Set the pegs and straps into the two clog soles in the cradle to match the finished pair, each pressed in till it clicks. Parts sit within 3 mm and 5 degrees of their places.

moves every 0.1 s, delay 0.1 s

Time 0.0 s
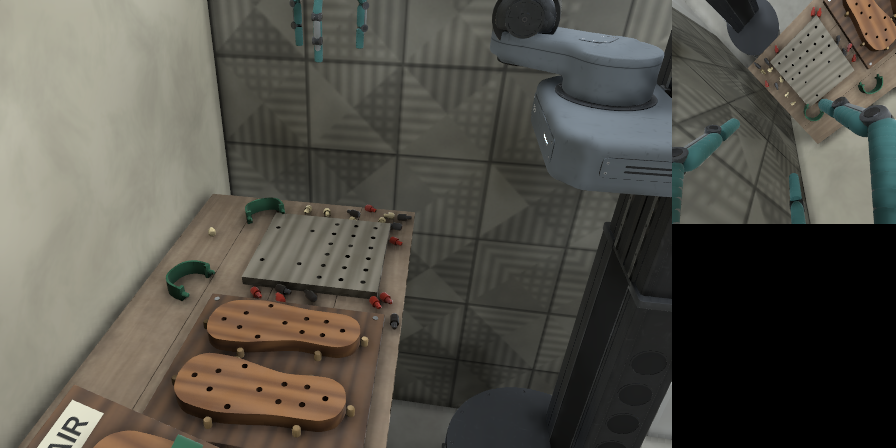C532 R496574528500600500482500402128e549486507

hold
R500501500
R500505500e500505500
R500511500e500511500
R500516500e500517500
R500520500e500520500
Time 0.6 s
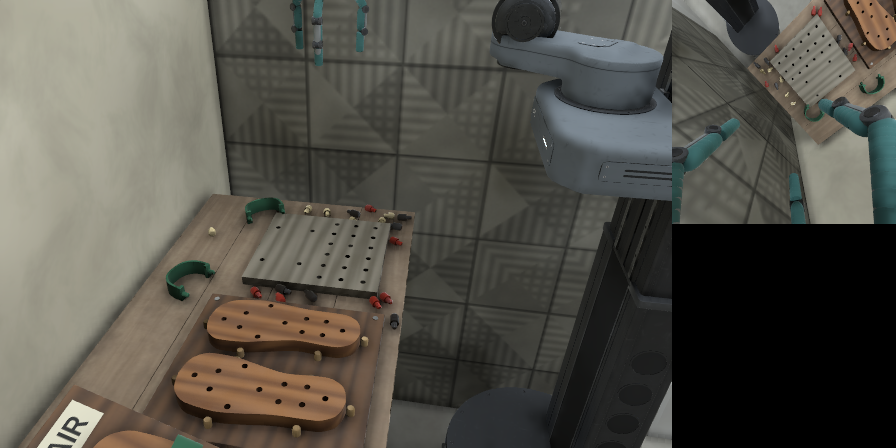C532 R496576528500600500482500402128e549488507

R500524500e499522500
R500526500e499522500
R500525500e499522501
R500522500e500521500
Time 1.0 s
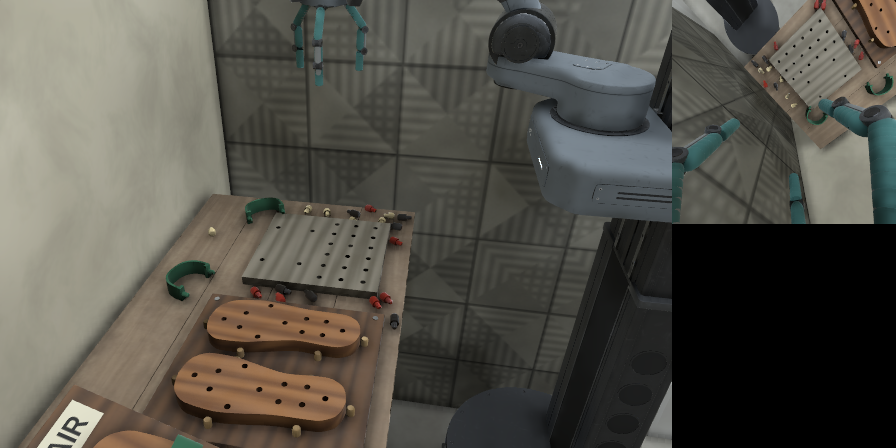C532 R496585528500600500482500402128e548497507

R500521500e500521500
R500519500e500520500
R500520500e500520500
R500519500e500520500
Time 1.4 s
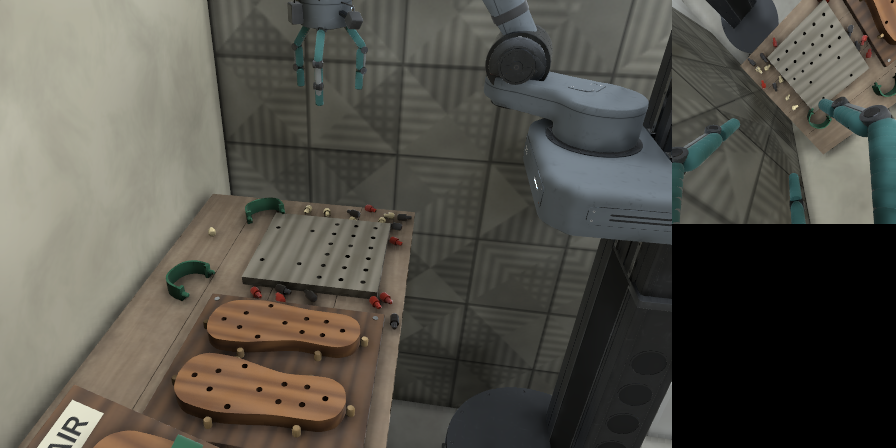C532 R496595528500600500482500402128e548506507

R500520500e500520500
R500519500e500520500
R500520500e500520500
R500519500e500520500
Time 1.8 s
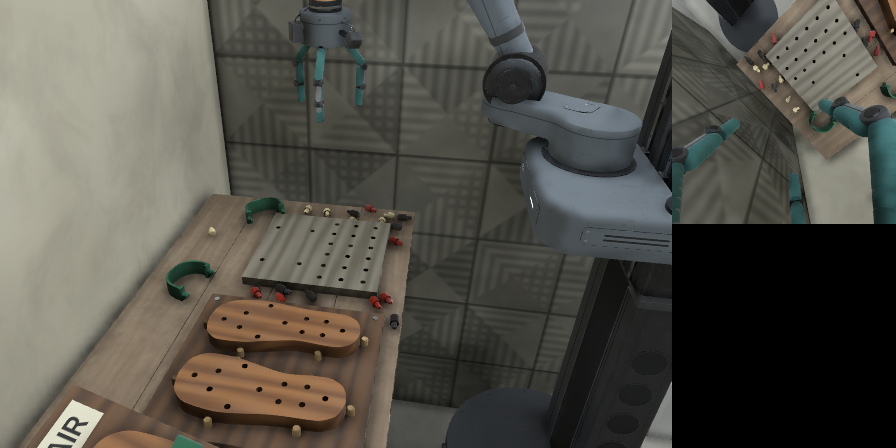C532 R496605528500600500482500402128e548515507

R500520500e500520500
R500520500e500520500
R500521500e500520500
R500519500e500520500
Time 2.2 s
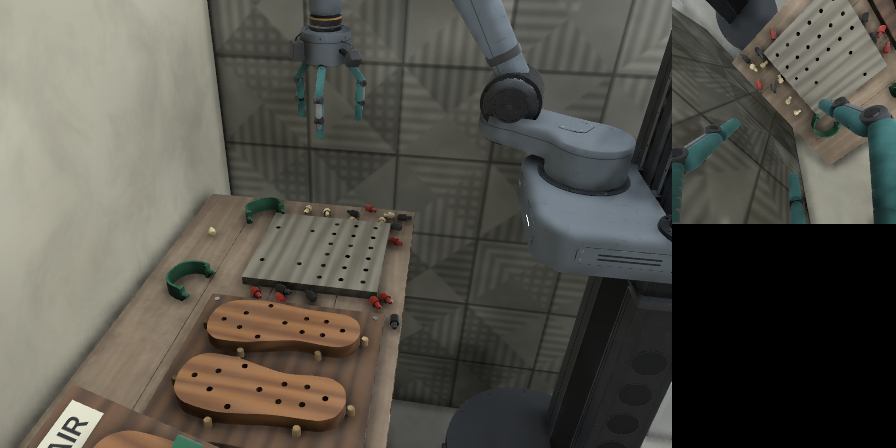C532 R496612528500600500482500402128e548524507

R500519500e500520500
R500520500e500520500
R500520500e500520500
R500517500e501520500
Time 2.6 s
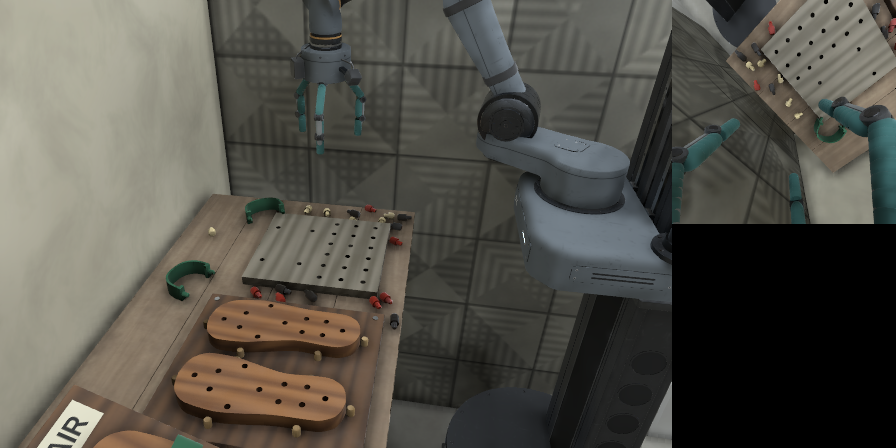C532 R496621528500600500482500402128e548533507

R500512500e502518499
R500507500e501511499
hold
hold
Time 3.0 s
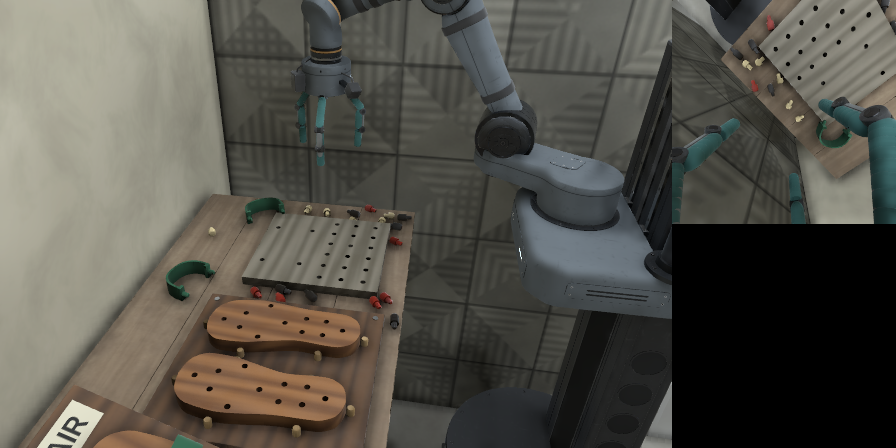C532 R496628528500600500482500402128e549540507

R500493490500497500500
R499485479499493501500
R498477467499489502500
R498472459499486503500
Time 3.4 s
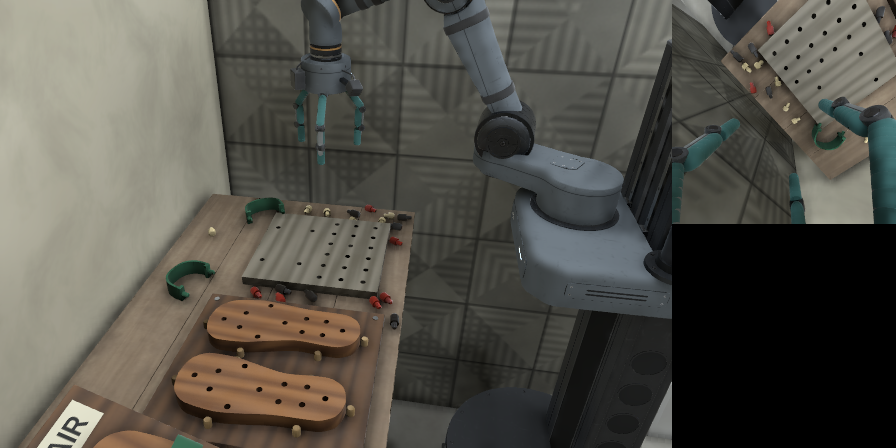C532 R495625524499600500487500401128e550539504

R497471454499484503500
R497472452499483503500
R497475451499483503500
R497477450499482503500
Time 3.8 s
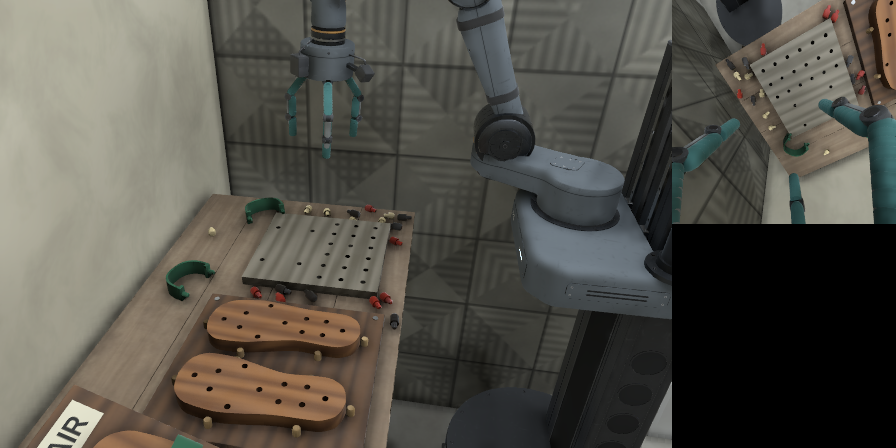C532 R494612505494600498510499400128e556535495

R497478448499481503500
R497481448499481504500
R497484447499481504500
R497485447500481504500
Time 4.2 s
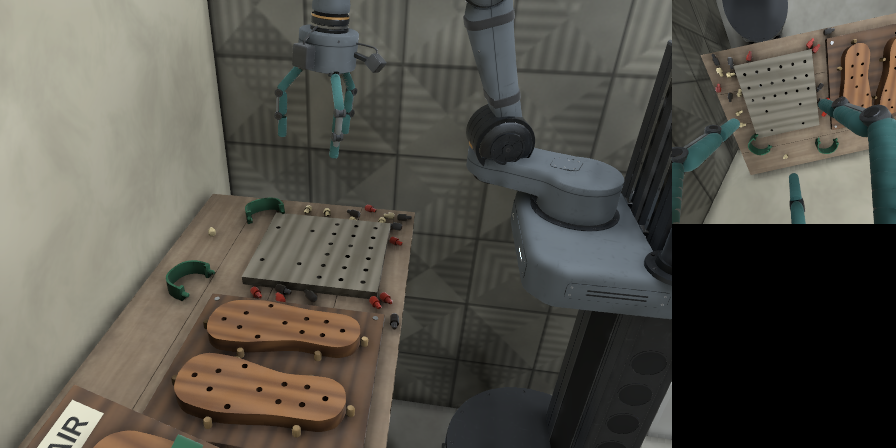C532 R493603482490599495537500407128e559533487

R496487446500480505500
R497490445500479505500
R497492445500479505500
R497495446501479506500
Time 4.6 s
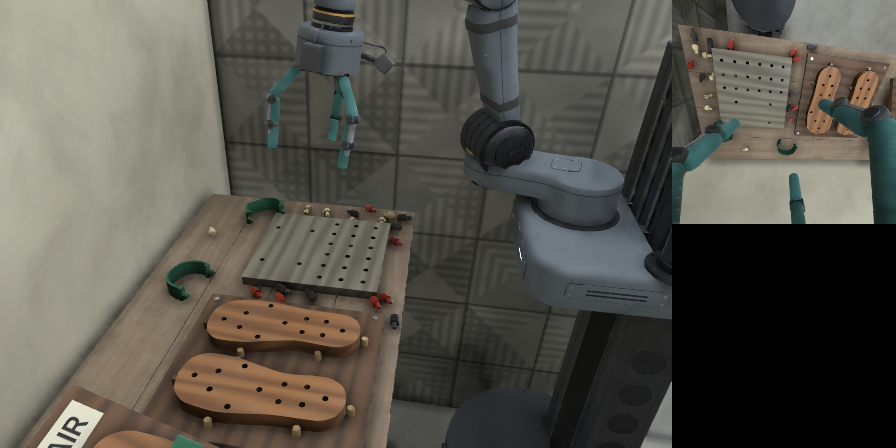C532 R491597459485599492563504423128e559533479

R497497445501479506500
R497498444502478506500
R496500445502478507500
R497500445502479507500
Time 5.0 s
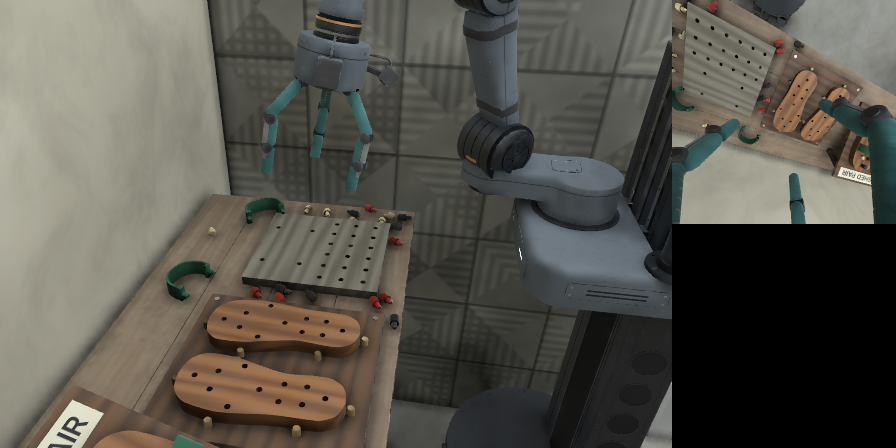C532 R490595435479597489584512447128e556533469

R498500445502480507500
R497500445502480507500
R497501446502481506500
R496502448502483506500
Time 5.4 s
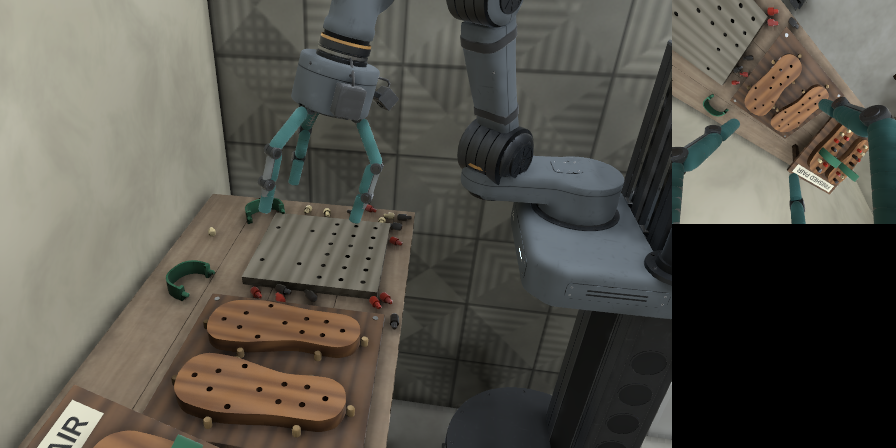C532 R488595411474595486595523476128e553535457

R497502449503485506500
R497502449503486506500
R497502450502486506500
R497503451502487505500
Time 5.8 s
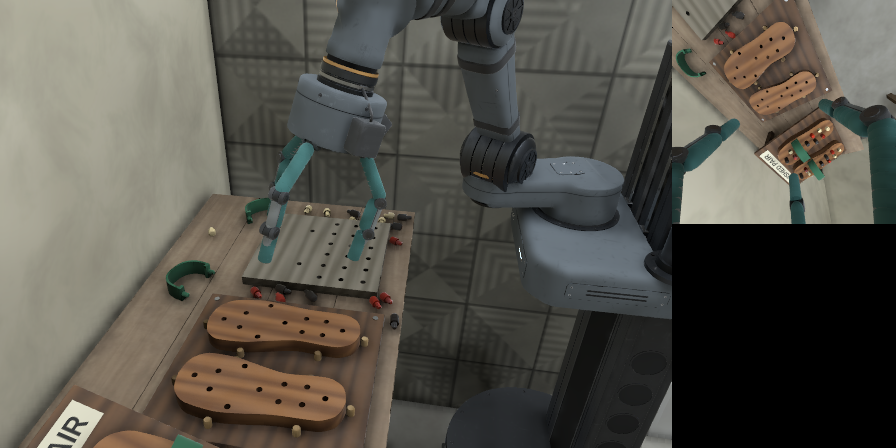C532 R487596391470594484595530498128e548539442

R497503452502489505500
R497504452502490505500
R497503455501491504500
R498503458501492503500
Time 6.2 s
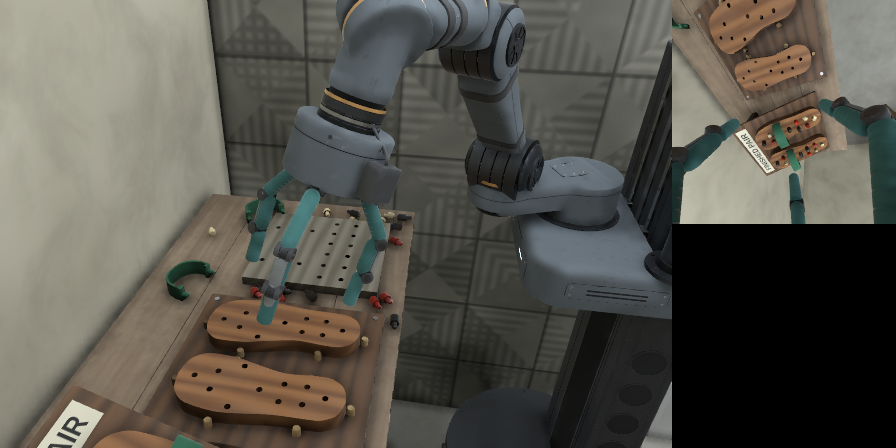C532 R485598367466593482591537519128e545545425

R497503467501494503500
R498502476501496503500
R499500489
hold
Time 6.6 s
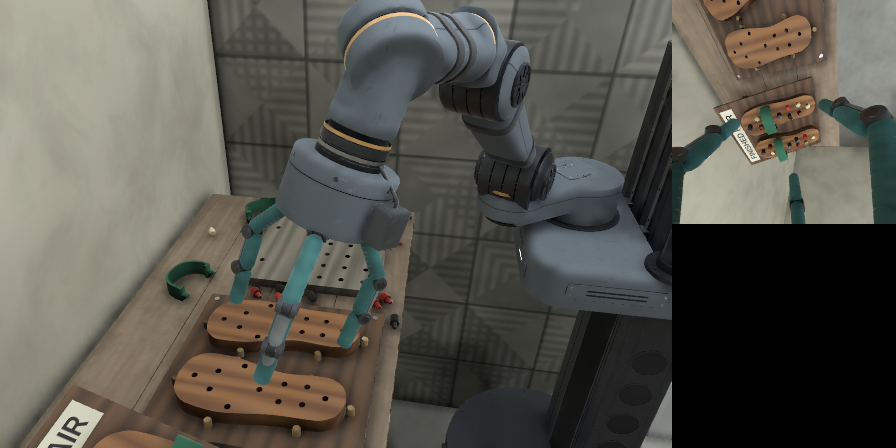C532 R485599352465592481588539528128e544551410

hold
hold
hold
R502499511499503498500
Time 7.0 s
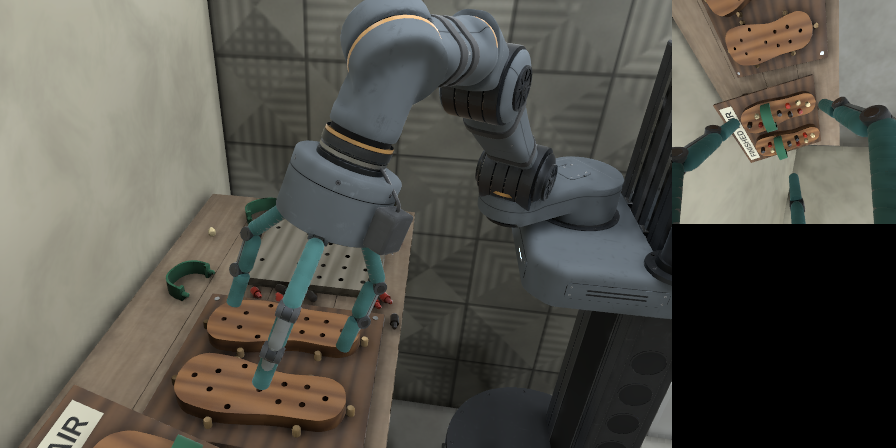C532 R484599352464591481587540528128e544552410

R504498525497508497460
R506496542496512495460
R509495551496515494460e505482547
R510496554496517493460
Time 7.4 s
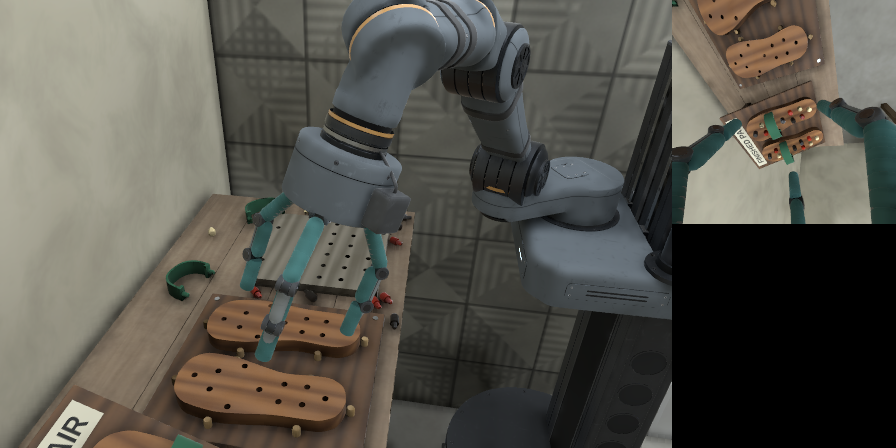C532 R486598362466592481591537517120e545546420

R510497555497518492460
R510497556497518492460
R511498556497518492460
R511498557497519492460
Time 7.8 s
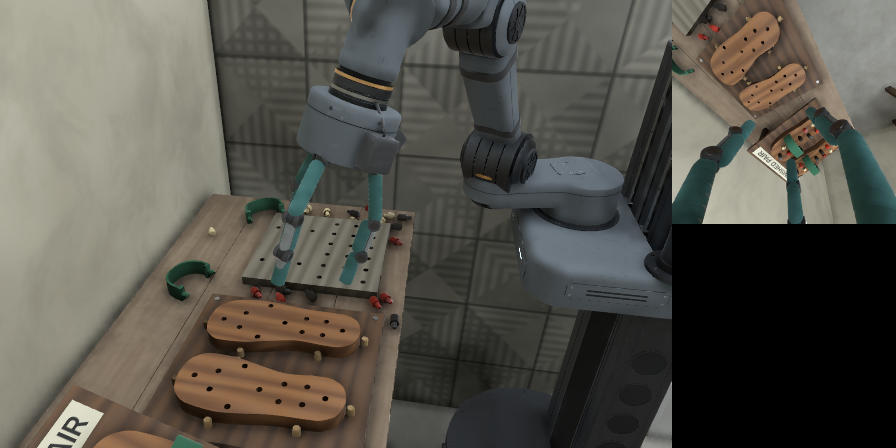C532 R490596385470594484595529491085e549539441

R510498556498519492460
R510499554498519493463
R509499555498520493500
R510498556498520493500
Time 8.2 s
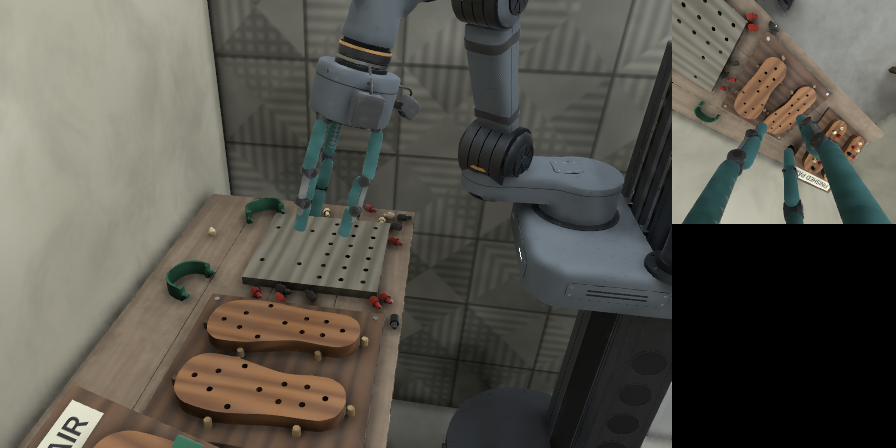C532 R495595409476596486591518463049e555534459

R510499557499520493500
R510500556499521493500
R510500555499521493500
R509501555500521493500
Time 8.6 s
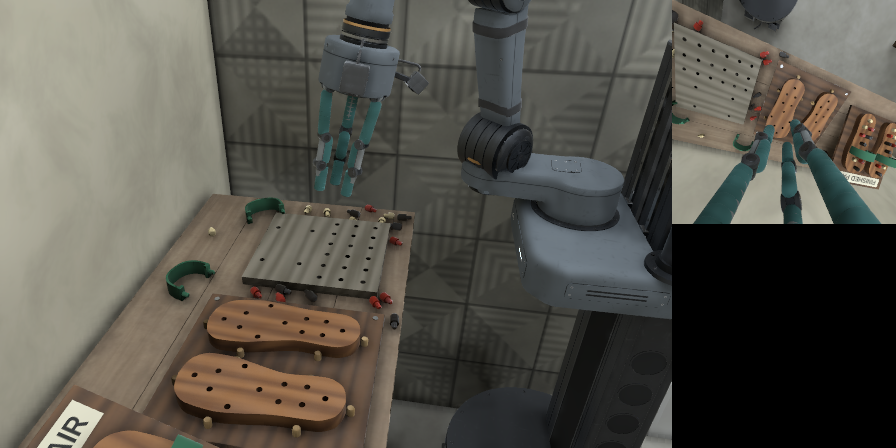C532 R499595434481598489577508436030e562532473

R509502555500520493500
R509505554500520494500
R509508553501520495500
R509511552501519495500
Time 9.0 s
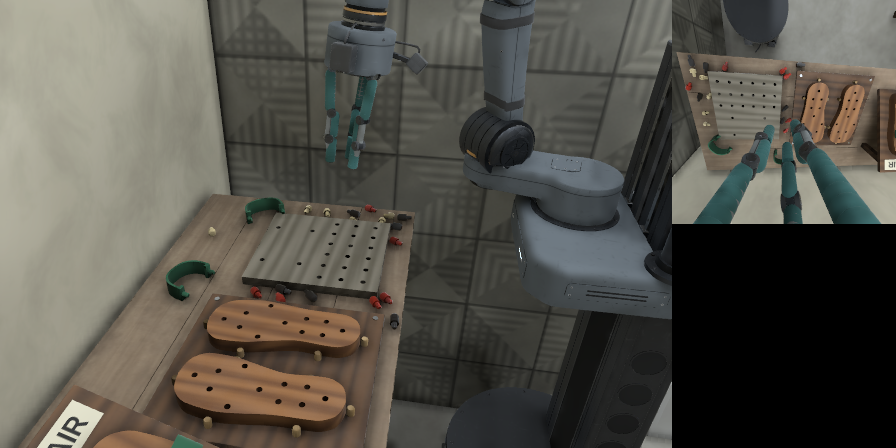C532 R503595454487599492557501418030e568531482

R509513550501517495500
R508517549501516496500
R508520547501515497500
R508523544502514497500
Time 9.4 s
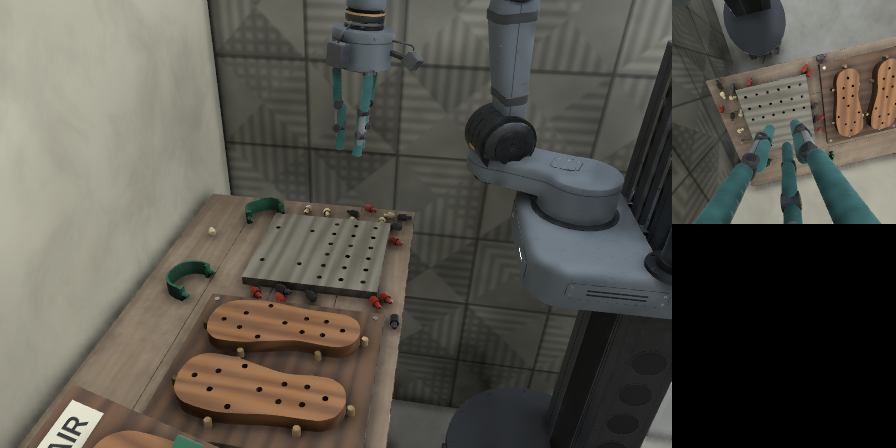C532 R508602479493600496530498405030e572531489

R508525542502513497500
R507528539501511498500
R507530537501510498500
R506532534501509498500
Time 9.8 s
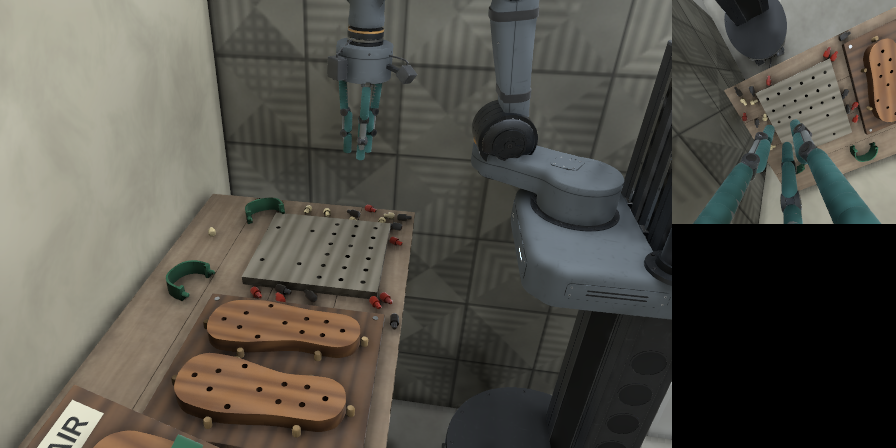C532 R511613498496600498511498401030e572531494

R505533532501508499500
R506535530502506499500
R506536528501506499500
R505537526501505500500
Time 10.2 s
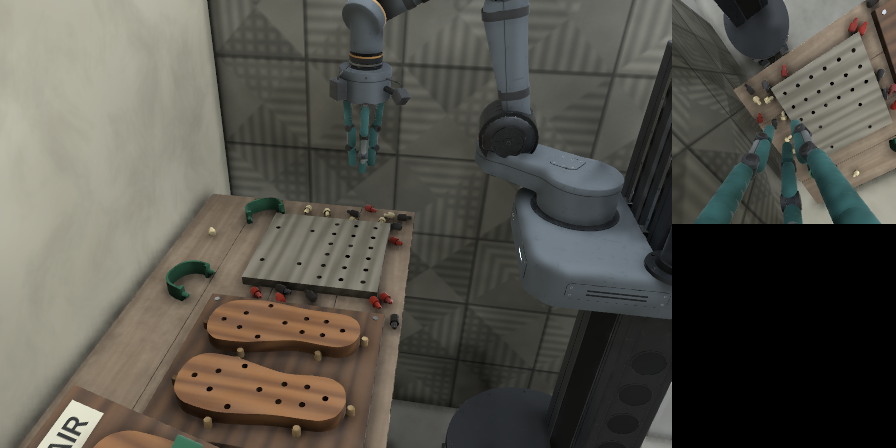C532 R514628512499600499499499400030e568532499

R504537524501504500500
R504536522501504500500
R504534521501503500500
R503527517501502500500
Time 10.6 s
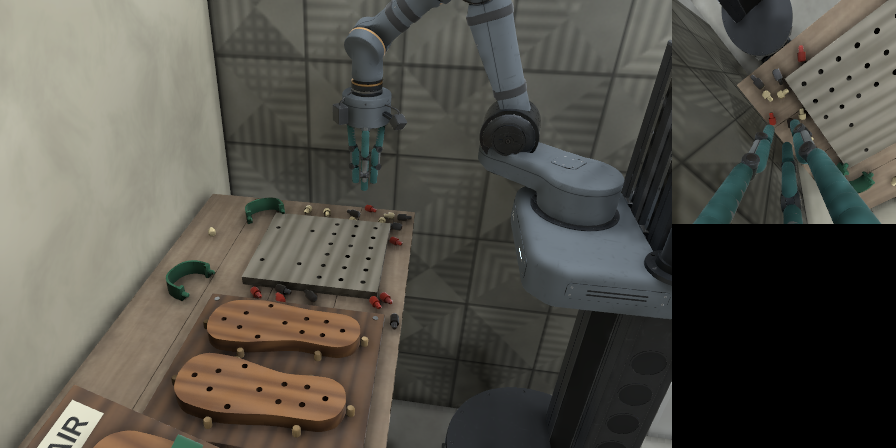C532 R516644523500600500491500400030e561535506

R502518512501502500500
R501509506
hold
R500500500
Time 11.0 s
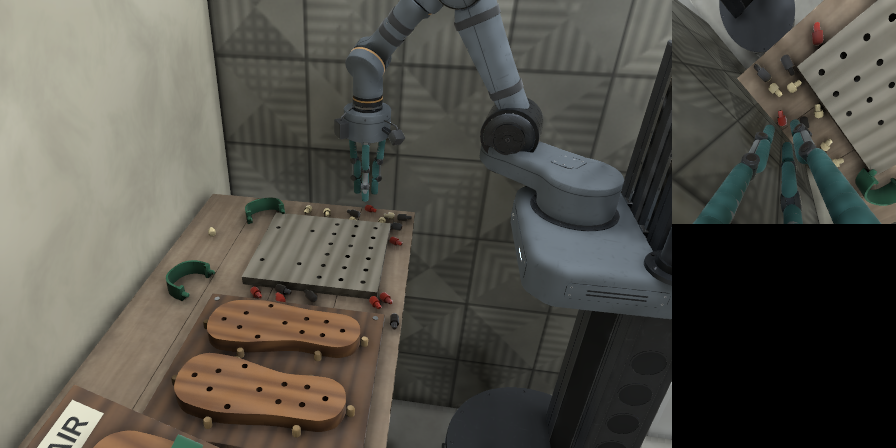C532 R517653528501600500489500401030e556538510

hold
hold
R500510501500505500500
R501520502500510501500
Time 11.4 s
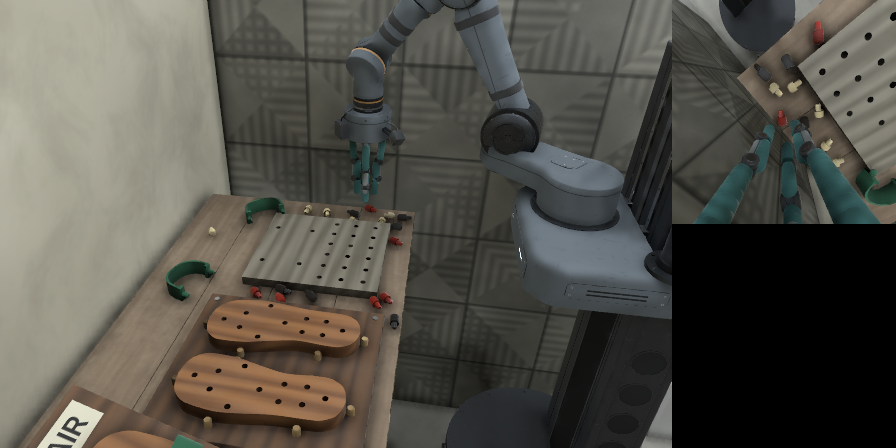C532 R517653528500600501488501401030e556538510

R501522502
R501516501500503500500
R500509500
R500503499500500500487
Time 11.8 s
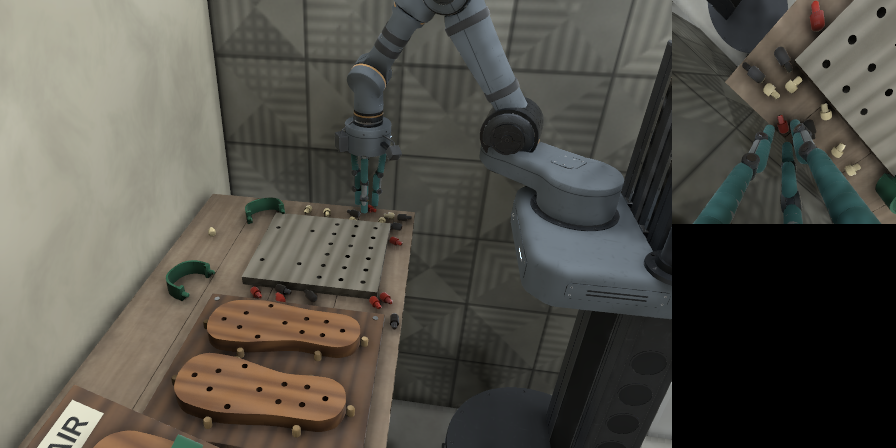C532 R518662529500600500479500402030e551541513

R500500500
hold
hold
hold
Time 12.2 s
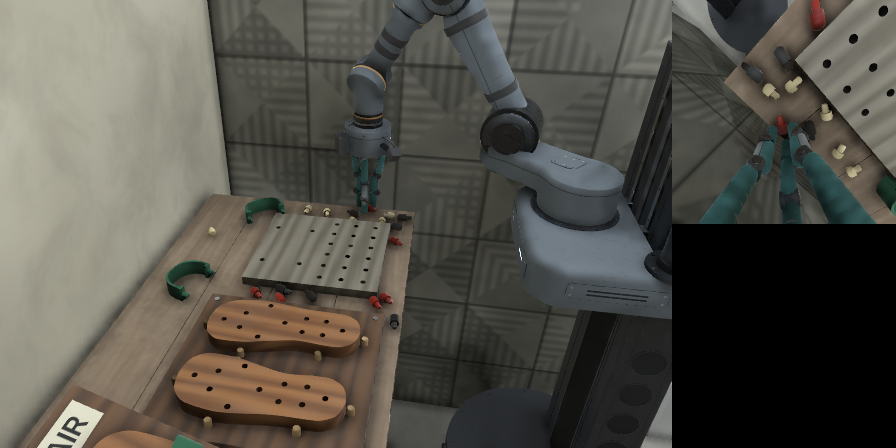C532 R518662529500600500479500402020e550541513

hold
R500498499
R500489499e510496499
R498478496501501500500
R495468486502505500500
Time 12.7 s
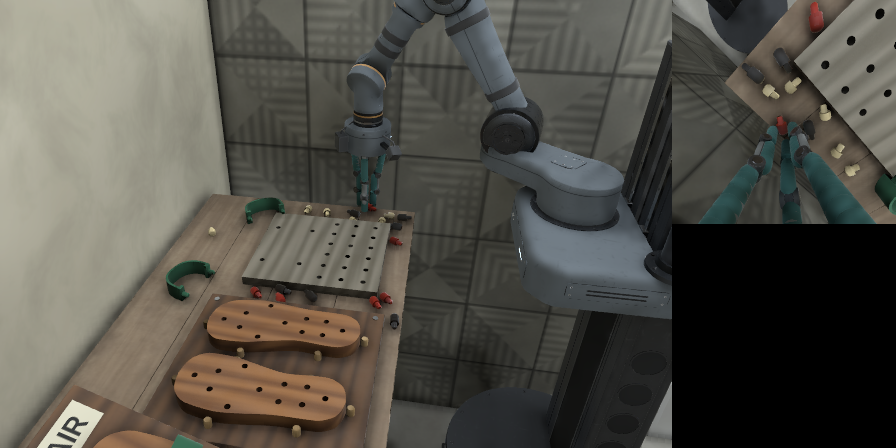C532 R518660528500600500479500402019e552541513

R490466473504510499500
R484476460506515498500
R481489452508518498500
R480498448509519498500
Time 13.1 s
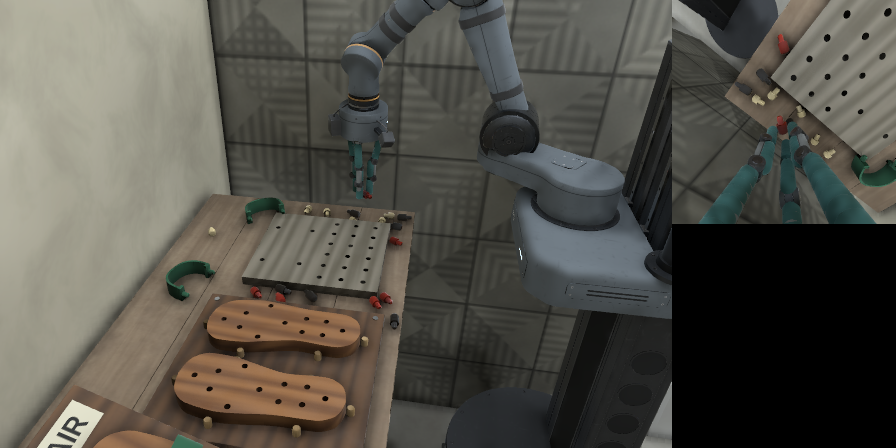C532 R514647518501600506466506406019e556536502

R480500448509519499500
R480500448509519500500
R480501449509519501500
R480501448509519502500
